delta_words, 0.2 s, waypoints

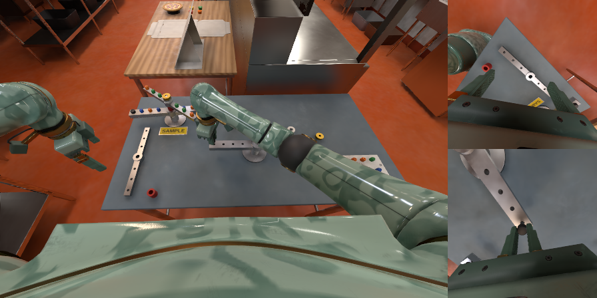R -45 509 349, 5 100 0, -33 2 -95, 19. L -403 430 241, 2 100 1, -52 0 85, 110. Base. Camera 617, 0 86 51, 100 0 0

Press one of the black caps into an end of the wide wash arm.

R right 0 close 19 L right 0 B500500500
